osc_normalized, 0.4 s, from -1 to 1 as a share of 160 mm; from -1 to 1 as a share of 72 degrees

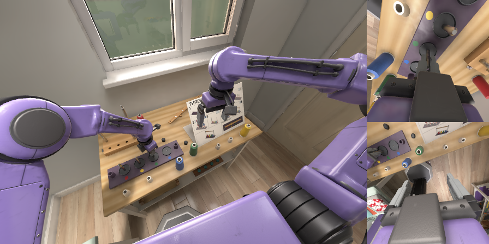R 390 -231 344, 0 0 -100, 0 -100 0, 94. L 476 43 85, 0 -1 -100, 87 49 0, 11. Base. Camera 124 -25 697, 62 -20 -76, -31 -95 0

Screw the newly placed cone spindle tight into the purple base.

[0.000, 0.000, 0.000, 0.000, 0.000, 0.000, -1.00, 0.000, 0.000, 0.000, 0.001, 0.001, -0.304, 1.00, 0.000, 0.000, 0.000]
